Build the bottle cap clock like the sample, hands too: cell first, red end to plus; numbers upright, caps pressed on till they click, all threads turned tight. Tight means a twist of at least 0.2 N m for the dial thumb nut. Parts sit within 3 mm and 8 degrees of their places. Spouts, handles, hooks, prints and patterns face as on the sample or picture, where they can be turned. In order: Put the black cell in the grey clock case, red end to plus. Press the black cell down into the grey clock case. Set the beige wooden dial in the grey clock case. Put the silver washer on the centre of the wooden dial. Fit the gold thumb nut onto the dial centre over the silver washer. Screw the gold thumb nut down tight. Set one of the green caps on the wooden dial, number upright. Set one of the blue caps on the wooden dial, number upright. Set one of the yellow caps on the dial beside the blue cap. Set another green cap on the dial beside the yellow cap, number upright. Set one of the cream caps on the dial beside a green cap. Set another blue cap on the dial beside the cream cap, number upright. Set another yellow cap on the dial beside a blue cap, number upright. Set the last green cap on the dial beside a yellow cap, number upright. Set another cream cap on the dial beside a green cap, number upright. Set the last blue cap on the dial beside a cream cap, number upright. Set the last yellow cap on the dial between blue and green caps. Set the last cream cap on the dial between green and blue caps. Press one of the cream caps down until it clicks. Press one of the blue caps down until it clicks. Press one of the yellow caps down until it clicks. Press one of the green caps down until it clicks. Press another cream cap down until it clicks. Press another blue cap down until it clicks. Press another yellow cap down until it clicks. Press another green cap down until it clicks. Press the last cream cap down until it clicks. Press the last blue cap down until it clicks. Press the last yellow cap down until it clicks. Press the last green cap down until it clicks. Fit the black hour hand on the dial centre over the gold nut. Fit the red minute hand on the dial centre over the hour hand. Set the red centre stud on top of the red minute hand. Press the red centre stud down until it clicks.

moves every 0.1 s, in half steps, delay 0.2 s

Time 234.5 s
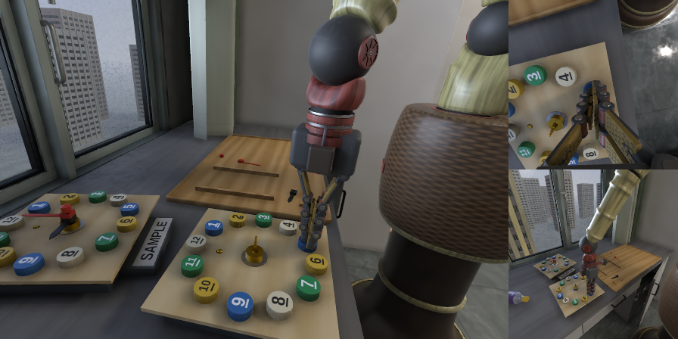C522 R524565339500600500593500463000e574409373

R506484457
R504498441
R504506443
R503514465
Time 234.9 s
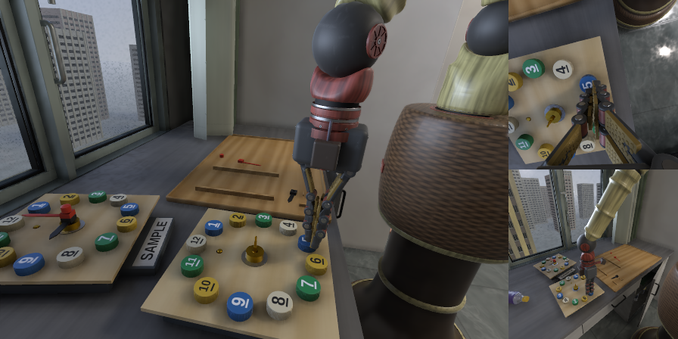C522 R525562335500600500593500463000e576408372

R506522491
R509528506
R511534509
R511536509
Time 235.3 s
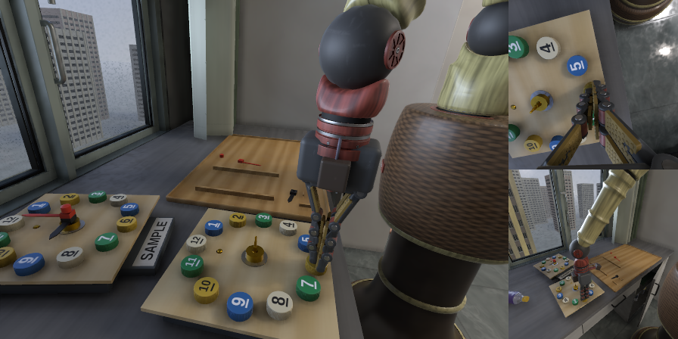C522 R525564327500600500593500463000e576411367

hold
hold
R509518506
R507504503
